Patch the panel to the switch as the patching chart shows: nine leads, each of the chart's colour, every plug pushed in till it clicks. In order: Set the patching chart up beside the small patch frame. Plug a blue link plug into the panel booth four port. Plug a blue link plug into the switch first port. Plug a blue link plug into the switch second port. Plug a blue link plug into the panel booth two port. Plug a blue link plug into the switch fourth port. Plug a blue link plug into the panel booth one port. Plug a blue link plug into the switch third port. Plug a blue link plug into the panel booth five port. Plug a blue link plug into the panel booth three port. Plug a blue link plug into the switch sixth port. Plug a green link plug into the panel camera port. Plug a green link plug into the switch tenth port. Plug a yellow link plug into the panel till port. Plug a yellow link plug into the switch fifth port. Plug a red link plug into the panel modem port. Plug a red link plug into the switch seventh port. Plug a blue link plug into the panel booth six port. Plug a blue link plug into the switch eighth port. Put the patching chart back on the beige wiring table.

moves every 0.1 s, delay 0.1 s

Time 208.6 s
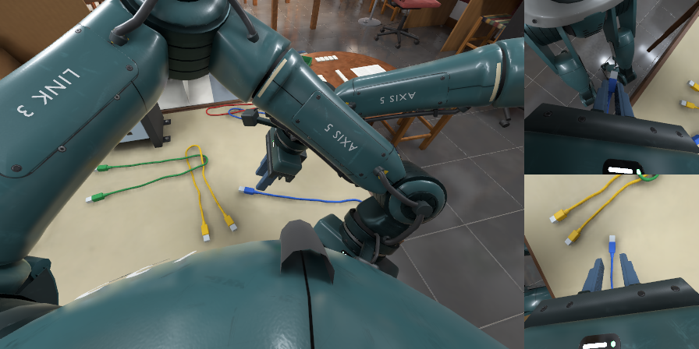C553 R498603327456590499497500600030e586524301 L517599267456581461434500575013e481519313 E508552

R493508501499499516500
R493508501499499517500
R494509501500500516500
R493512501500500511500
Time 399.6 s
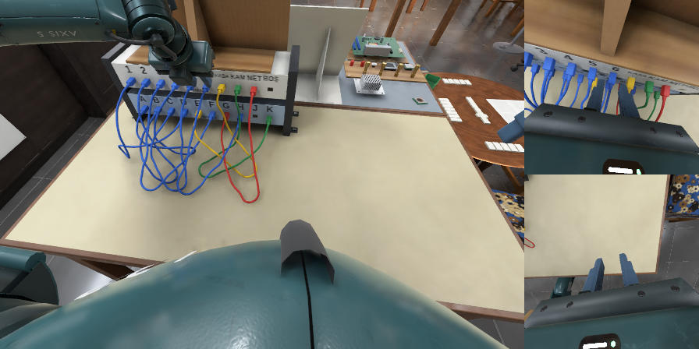C553 R587552308500599517600500502029e633526246 L465570375508581558599499488026e397518306 E508552

L496471468488480499500
L497472471484473498513e517475503
L498474473483471498500
L498474473483471496503
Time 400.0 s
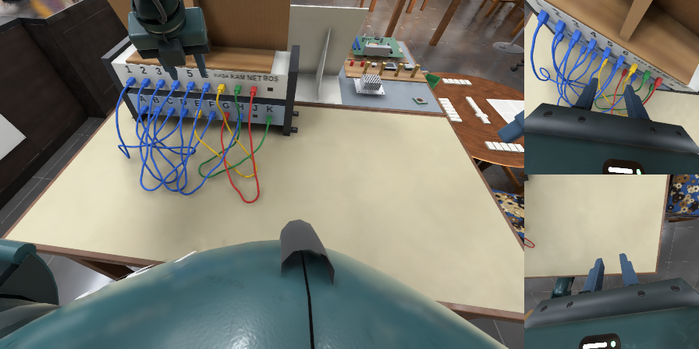C553 R587552308500599517600500502029e633526246 L463558362494589544598497519048e399510304 E508552

L497475473483471494500
L497476473484470492500
L498475473485470491500
L498476473487471489500e496491492
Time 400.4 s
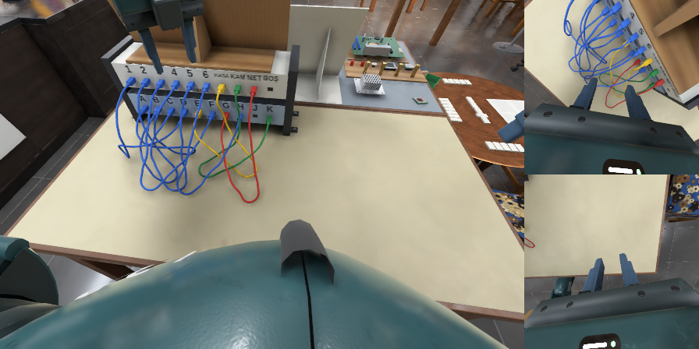C553 R587552308500599517600500502029e633526246 L462547351490598518581498558050e403504304 E508552

L498475473488471488500
L498475472489471487500
L498475472491471486500
L498476472493472485500
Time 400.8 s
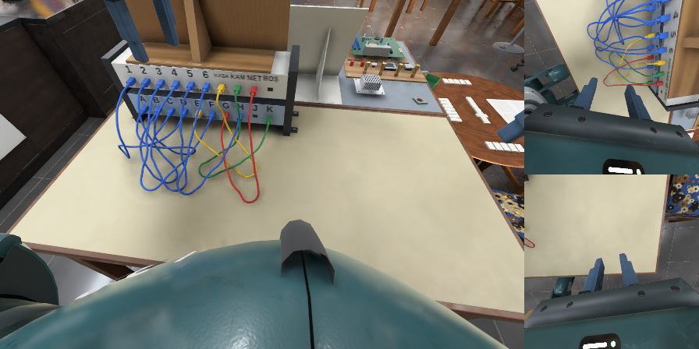C553 R587552308500599517600500502029e633526246 L461537339504600500550498587050e400501300 E508552

L499475472494472484500
L500477474495474485500e477503476
Re500497499 L500480478497477486500e480503477
L500485483498482489500
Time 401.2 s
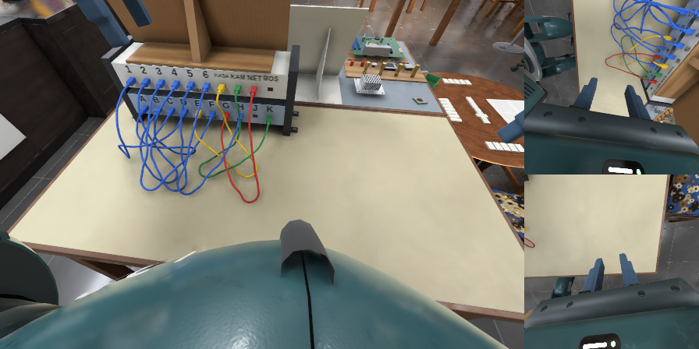C553 R587552308500599517600500502029e633526246 L461527328526597498512498599050e390503291 E508552

L499489489498488493500
L500494495498494497500
L500498498499498499500
hold
